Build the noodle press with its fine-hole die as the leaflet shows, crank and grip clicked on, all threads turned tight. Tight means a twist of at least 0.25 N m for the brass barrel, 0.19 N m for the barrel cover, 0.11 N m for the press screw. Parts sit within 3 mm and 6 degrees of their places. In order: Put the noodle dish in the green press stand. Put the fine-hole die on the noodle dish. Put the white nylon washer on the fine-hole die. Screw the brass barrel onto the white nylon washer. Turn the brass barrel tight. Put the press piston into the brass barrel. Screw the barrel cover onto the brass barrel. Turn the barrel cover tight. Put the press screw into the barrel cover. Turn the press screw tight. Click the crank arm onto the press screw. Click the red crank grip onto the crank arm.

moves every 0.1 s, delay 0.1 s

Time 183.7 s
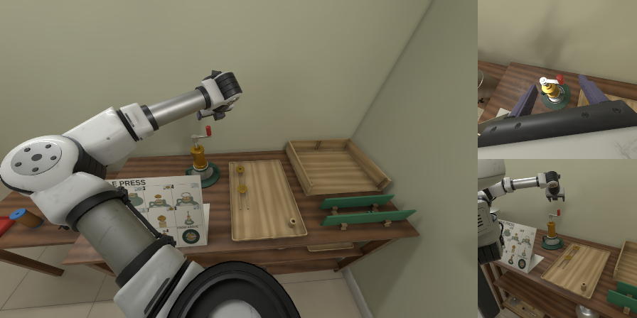C543 R471573397464566565587500549080e429543296

done
